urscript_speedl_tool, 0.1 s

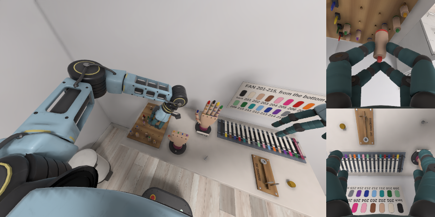R 430 302 159, 0 100 0, -94 0 33, 112, tips 19 -66 131, 19 66 131, -19 66 131, -19 -66 131. L -53 479 324, -51 86 1, -3 0 -100, 11, tips 18 14 129, 19 -14 131, -19 -4 130, -19 4 130. Base. Camera 618, 0 75 66, 100 0 0

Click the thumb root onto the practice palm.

speedl(in_tool([0.001, -0.004, 0.001, 0.00, 0.00, 0.00]), a=5) # right
rq_move(0) # right
set_thumb([0.000, 0.000, 0.000]) # right
set_index([0.000, 0.000, 0.000]) # right
set_middle([0.000, 0.000, 0.000]) # right
set_ring([0.000, 0.000, 0.000]) # right
speedl(in_tool([0.126, 0.085, -0.066, 0.05, -0.02, 0.03]), a=5) # left
rq_move(255) # left
set_thumb([0.000, 0.000, 0.000]) # left
set_index([0.000, 0.000, 0.000]) # left
set_middle([0.000, 0.000, 0.000]) # left
set_ring([0.000, 0.000, 0.000]) # left
set_base([0.000, 0.000, 0.00])
